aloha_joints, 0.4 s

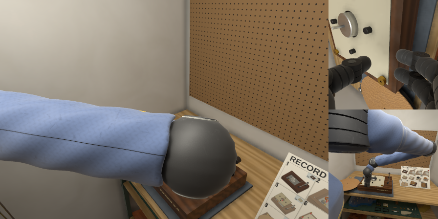R joints 80 64 -113 137 -43 -64 -24, 613 -294 164, 66 -3 -75, -72 27 -65, 35, tips 0 -30 177, 15 28 178, -15 28 178. Torso joints 899. Base. Camera 121 -862 796, 67 58 -47, 63 -77 -5
[1.398, 1.112, -1.968, 2.391, -0.758, -1.108, -0.427, 0.23, 0.000, -0.030, 0.177, 0.015, 0.028, 0.178, -0.015, 0.028, 0.178, 0.899, 0.000, 0.000, 0.000]

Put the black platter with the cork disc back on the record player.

[1.243, 1.179, -1.973, 2.410, -0.099, -1.169, -1.161, 0.24, 0.000, -0.030, 0.176, 0.015, 0.028, 0.178, -0.015, 0.028, 0.178, 0.899, 0.000, 0.000, 0.000]
